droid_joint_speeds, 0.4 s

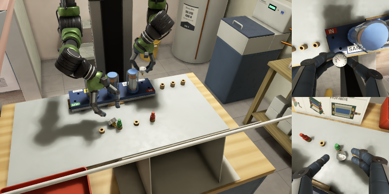R joints 2 7 94 52 -92 53, 594 -114 93, 53 28 -80, 46 -89 0, 54, tips 0 -36 146, 12 35 146, -12 35 146. L joints -14 -5 120 42 -107 108, 389 72 124, 1 0 -100, -21 -98 0, 27, tips 0 23 145, 12 -21 146, -12 -21 146. Torso joints 734. Base. Camera 1239 -172 722, -72 23 -66, 26 96 5

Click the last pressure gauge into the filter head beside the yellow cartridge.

[0.00, 0.01, -0.10, -0.01, 0.05, -0.07, 0.57, 0.000, 0.000, 0.000, 0.000, 0.000, 0.000, 0.000, 0.000, 0.000, -0.01, -0.02, -0.08, -0.03, 0.06, -0.05, 0.90, 0.000, 0.000, 0.000, 0.000, 0.000, 0.000, 0.000, 0.000, 0.000, 0.000, 0.000, 0.000, 0.000]
